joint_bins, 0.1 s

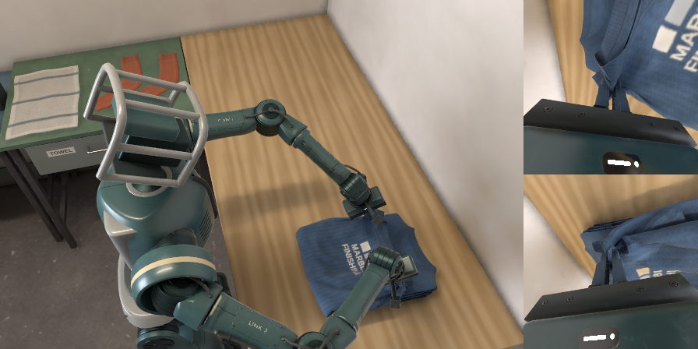R joints 70 37 -76 79 -116 62 -44, 625 -187 932, 43 16 -89, -90 9 -42, 7. L joints 90 5 -110 62 73 -64 -25, 628 29 936, 43 9 -90, -90 3 -43, 7. Torso joints 445. Base. Camera 148 -714 2114, 12 64 -76, 97 -22 -3

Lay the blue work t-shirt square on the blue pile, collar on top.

128 124 128 120 130 127 124 12 125 126 130 120 130 130 122 11 128 128 128 128
